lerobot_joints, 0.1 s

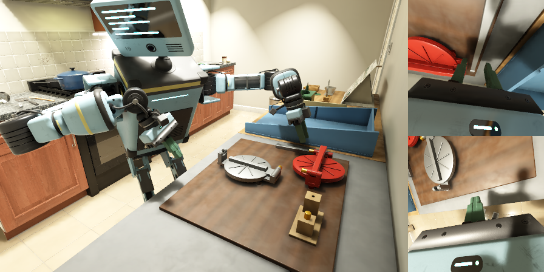R joints 116 52 -73 126 89 -72 -124, 460 -123 114, 25 45 -86, 37 -86 -34, 0. L joints 122 62 -85 106 -108 87 67, 567 372 81, 35 15 -93, -39 92 0, 40. Torso joints 362. Base. Camera 1063 -402 452, -78 49 -39, 54 84 -3
{"right_j1.pos": 116.1, "right_j2.pos": 52.0, "right_j3.pos": -73.4, "right_j4.pos": 126.2, "right_j5.pos": 88.6, "right_j6.pos": -72.4, "right_j7.pos": -124.4, "right_grip.pos": 0, "left_j1.pos": 122.0, "left_j2.pos": 62.1, "left_j3.pos": -85.2, "left_j4.pos": 105.9, "left_j5.pos": -107.9, "left_j6.pos": 87.0, "left_j7.pos": 66.7, "left_grip.pos": 36, "t1.pos": 362.0, "forward.pos": 0.0, "left.pos": 0.0, "turn_left.pos": 0.0}

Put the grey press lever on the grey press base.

{"right_j1.pos": 116.1, "right_j2.pos": 51.9, "right_j3.pos": -73.4, "right_j4.pos": 126.2, "right_j5.pos": 88.6, "right_j6.pos": -72.4, "right_j7.pos": -124.4, "right_grip.pos": 0, "left_j1.pos": 121.7, "left_j2.pos": 62.1, "left_j3.pos": -85.2, "left_j4.pos": 105.9, "left_j5.pos": -108.0, "left_j6.pos": 86.8, "left_j7.pos": 66.7, "left_grip.pos": 36, "t1.pos": 362.0, "forward.pos": 0.0, "left.pos": 0.0, "turn_left.pos": 0.0}
